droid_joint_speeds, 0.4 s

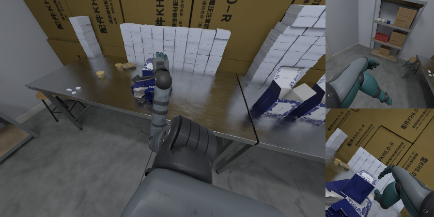R joints 21 17 63 132 -5 -75 -9, 271 -595 261, 27 -64 -72, 28 -67 69, 67, tips 17 28 117, 21 81 125, 4 139 114, -16 134 108, -35 118 92. L joints 91 46 -68 136 48 -92 135, 451 57 309, 46 -60 -66, -81 -58 -3, 96, tips 15 12 123, 21 -106 124, 4 -106 125, -13 -107 122, -28 -104 102. Torso joints 652. Camera 77 -78 545, 20 -66 -72, -96 -29 0

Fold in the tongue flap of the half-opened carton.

[0.51, 0.28, -0.33, -0.97, -0.73, 0.19, 0.38, 0.30, 0.000, 0.000, 0.000, 0.000, 0.000, 0.000, 0.000, 0.000, 0.000, 0.000, 0.000, 0.000, 0.000, 0.000, 0.000, 0.00, 0.00, 0.00, 0.00, 0.00, 0.00, 0.00, 0.00, 0.000, 0.000, 0.000, 0.000, 0.000, 0.000, 0.000, 0.000, 0.000, 0.000, 0.000, 0.000, 0.000, 0.000, 0.000, 0.000]
